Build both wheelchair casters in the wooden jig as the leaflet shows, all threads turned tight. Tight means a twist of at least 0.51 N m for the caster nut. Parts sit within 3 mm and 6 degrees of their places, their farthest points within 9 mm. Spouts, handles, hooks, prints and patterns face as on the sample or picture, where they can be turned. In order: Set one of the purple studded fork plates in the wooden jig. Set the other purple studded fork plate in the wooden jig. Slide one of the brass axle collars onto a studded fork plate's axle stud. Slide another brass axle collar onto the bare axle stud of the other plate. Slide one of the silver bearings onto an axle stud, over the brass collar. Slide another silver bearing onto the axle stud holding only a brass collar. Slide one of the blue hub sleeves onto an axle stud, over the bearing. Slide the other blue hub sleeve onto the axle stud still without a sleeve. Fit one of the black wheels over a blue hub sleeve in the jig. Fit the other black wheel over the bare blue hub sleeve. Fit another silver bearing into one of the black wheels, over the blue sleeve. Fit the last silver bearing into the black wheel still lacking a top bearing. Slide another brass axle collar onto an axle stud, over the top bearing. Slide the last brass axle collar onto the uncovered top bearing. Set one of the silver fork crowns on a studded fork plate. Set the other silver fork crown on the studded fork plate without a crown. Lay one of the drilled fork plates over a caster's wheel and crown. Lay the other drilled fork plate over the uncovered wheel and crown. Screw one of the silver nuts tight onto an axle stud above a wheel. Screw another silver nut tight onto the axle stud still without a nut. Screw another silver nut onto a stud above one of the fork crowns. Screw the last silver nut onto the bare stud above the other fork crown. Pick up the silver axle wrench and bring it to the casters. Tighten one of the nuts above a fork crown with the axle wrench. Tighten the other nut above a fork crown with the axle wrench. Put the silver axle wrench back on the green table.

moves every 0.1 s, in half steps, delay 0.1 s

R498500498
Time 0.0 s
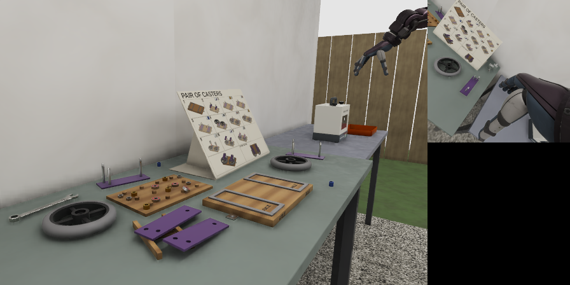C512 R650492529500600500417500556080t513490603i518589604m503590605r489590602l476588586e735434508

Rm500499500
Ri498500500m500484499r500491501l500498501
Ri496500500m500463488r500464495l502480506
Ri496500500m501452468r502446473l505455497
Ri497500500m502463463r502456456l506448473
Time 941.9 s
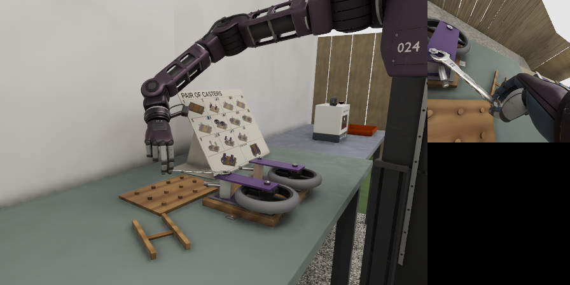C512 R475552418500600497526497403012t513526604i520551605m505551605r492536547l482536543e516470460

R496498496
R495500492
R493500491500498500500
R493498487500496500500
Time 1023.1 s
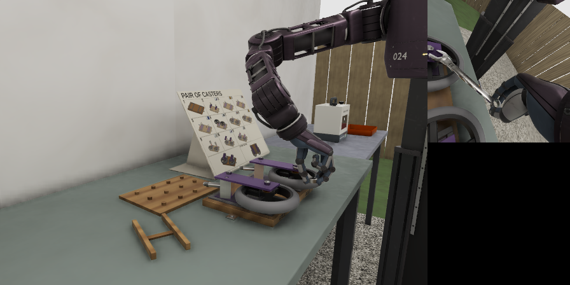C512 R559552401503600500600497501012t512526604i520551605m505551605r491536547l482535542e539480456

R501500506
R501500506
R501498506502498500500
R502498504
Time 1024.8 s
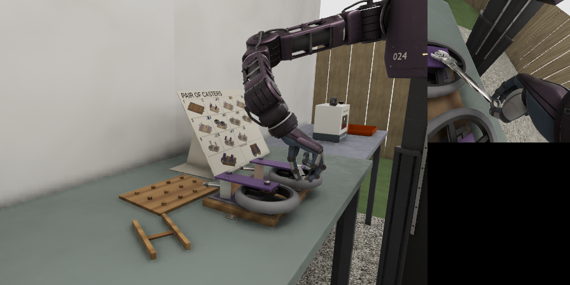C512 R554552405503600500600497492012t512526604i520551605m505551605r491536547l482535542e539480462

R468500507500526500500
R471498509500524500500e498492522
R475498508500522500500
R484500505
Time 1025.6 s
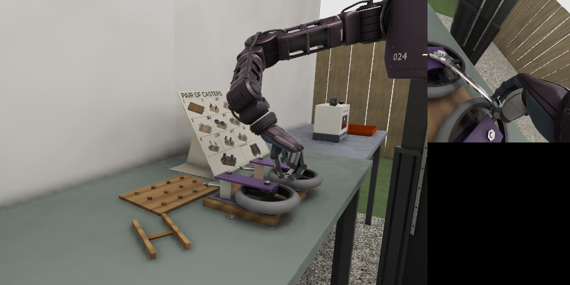C512 R546552408503600499595497469012t512526604i520551605m505551605r491536547l482535542e538479468

R496498502500504500500
R486498505500512500500
R481500510500518500500
R477500512500520500500
R481500510500518500500
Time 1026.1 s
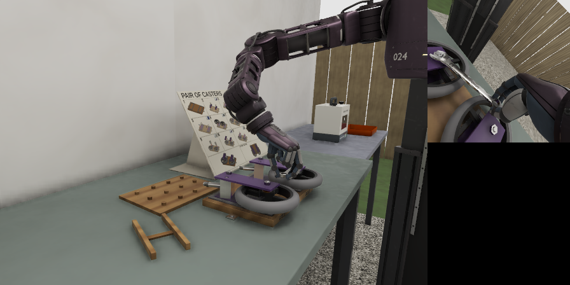C512 R544552409503600499592497462012t512526604i520551605m505552605r491536547l482535542e539479471

R490498505
hold
hold
hold
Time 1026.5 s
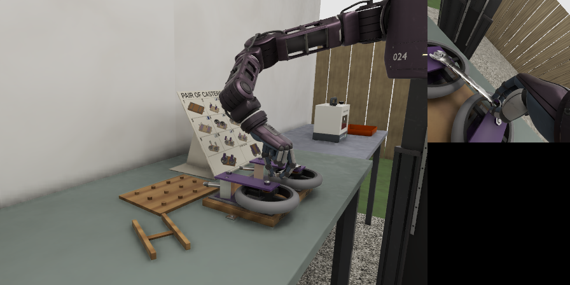C512 R541552410503600498589496455012t512527604i519551605m505552605r491536547l482535542e539479473

R492500505500506500500
R487500509500512500500
R489498507502510500500
R496498502
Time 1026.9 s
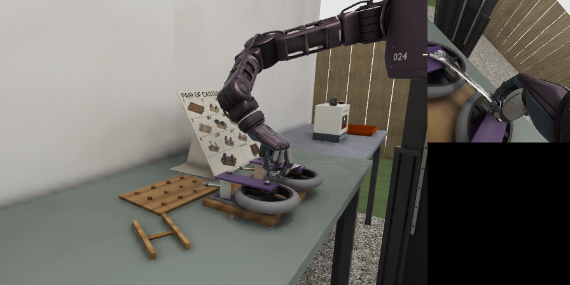C512 R539552411503600498587496450012t512527604i519551605m505552605r491536547l482535542e539479475

R500498500500502502500
hold
hold
hold
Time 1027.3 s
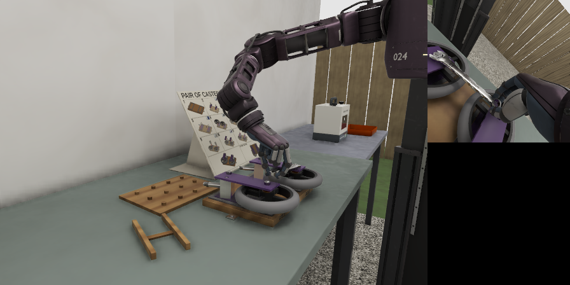C512 R539552412503600498586497449012t512527604i519552605m505552605r491536547l482535542e539479476

R492500505500506500500t503516495
R487500509500512500500
R489498509500510500500
hold
Rt503513496i498487496m500488496
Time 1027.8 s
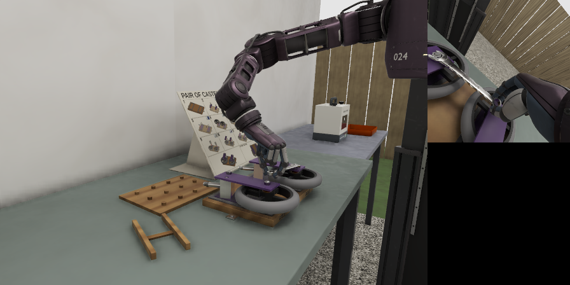C512 R538552413503600498583496445012t512528604i520553605m505554605r491536547l482535542e539479477

hold
hold
R506500495500492502500
R513500491502486502500
R517500488502484500500
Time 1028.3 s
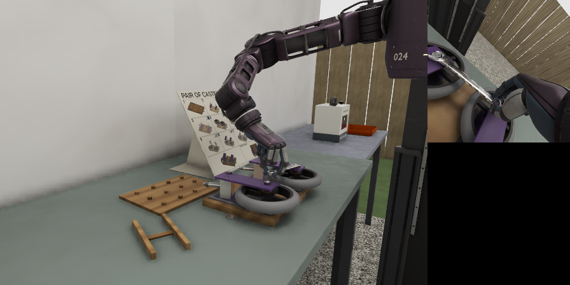C512 R538552412503600498584496446012t512528604i520553606m505553606r491536547l482535542e539479477

R515500489500486500500e496494480
R513498491500488502500t502516494i498490496m500491496e497492484
R509498491502494504500
R505498491500496500500
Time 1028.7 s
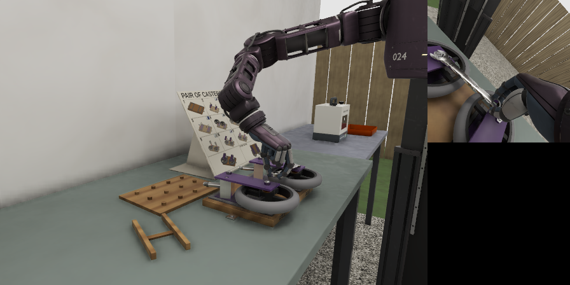C512 R541552411502600499589497454012t513526605i519551605m505551605r491536547l482535542e539479473

R503498492497498494500
R501500492
R501500492500498502500
hold
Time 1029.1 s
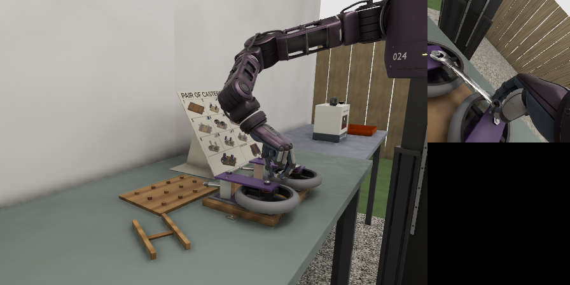C512 R541552409504600498590495456012t512525604i519550605m505551605r491536547l482535542e539479471

hold
hold
hold
R502500498500502500500
R501500494
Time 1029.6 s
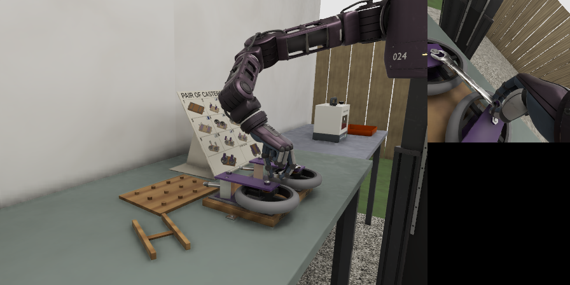C512 R541552408503600498590497457012t512525604i519550605m505551605r491536547l482535542e539479471

R501498492
R503498490
R503498490
R501500490t503518494i499492497m499493497
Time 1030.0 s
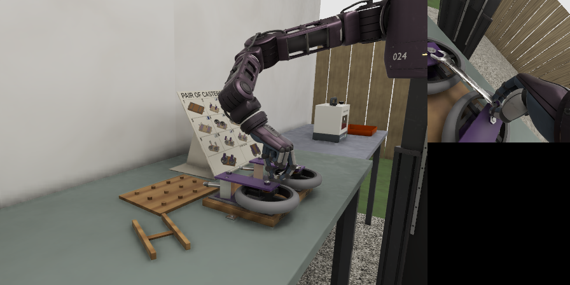C512 R541552407503600498590497456012t512525604i519550605m505550605r491536547l482535542e539479470

R499498490
R499498490
hold
hold
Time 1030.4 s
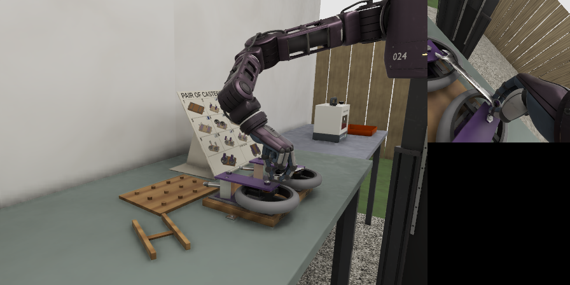C512 R540552405503600498590497456013t513525604i519551605m504551605r491536547l482535542e539480468

hold
R496500502502502500500
R490500505502506500500
R483498510500512500500
R475498514500518500500
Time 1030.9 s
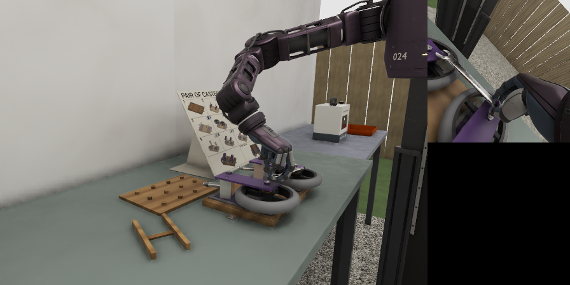C512 R539552406503600499589497455013t513525604i519551605m504550605r491536547l482535542e539480468

R474500518500520500500
R474500520500522502500t501517494
R474498522500524502500
R476498522500524500500
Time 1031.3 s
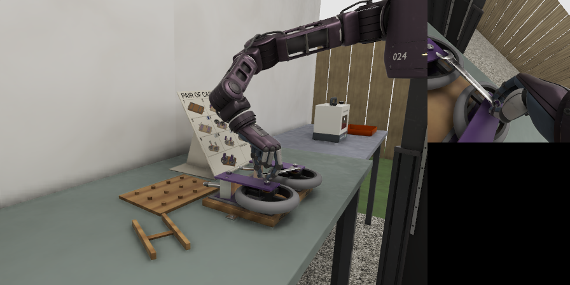C512 R533552410502600498581497441012t513526604i519551605m504551605r491536547l482535542e539480474

R478498522500520500500e502492526
R478498522500514500500e502492520
R476498520500508500500
R476500520500502500500
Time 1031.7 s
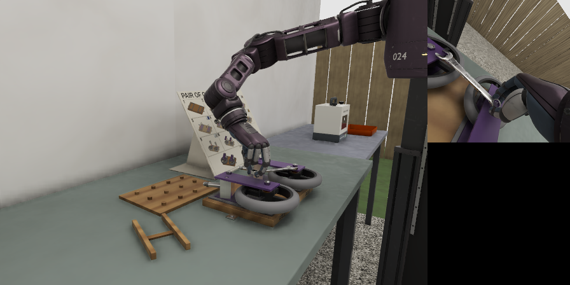C512 R528552414502600498573497432012t513526604i519551605m504551605r491536547l482535542e539479478

R483500516500492502500
R493498509500484500500
R506498499502474500500t500517494
R516500497502466500500
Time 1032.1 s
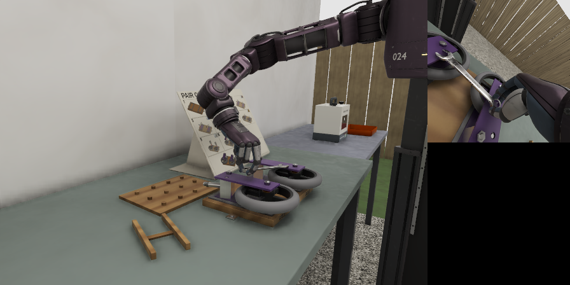C512 R524552417502600498576497435012t513526604i519551605m504551605r491536547l482535542e539479478

R522500496500462500500
R524498498500462500500
R528498501500462500500e496492480
R528498503500464500500e494484480
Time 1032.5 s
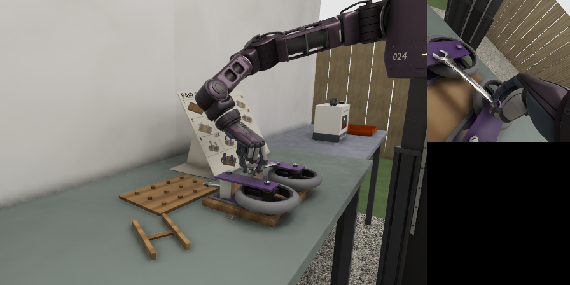C512 R528552417503600499591497459012t512526604i519551605m504551605r491536547l482535542e539480471

R527498506500466500500e494482482
R523498506502472500500e497482486
R514498503502484500500e497488488
hold
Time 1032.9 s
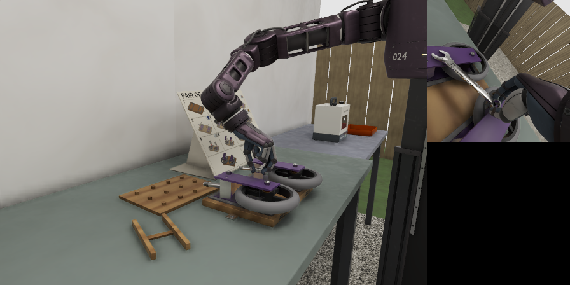C512 R532552418503600500598497478012t512526604i519551605m504551605r491536547l482535542e538477469

hold
R498498502
R494498503
R488500505498504502500
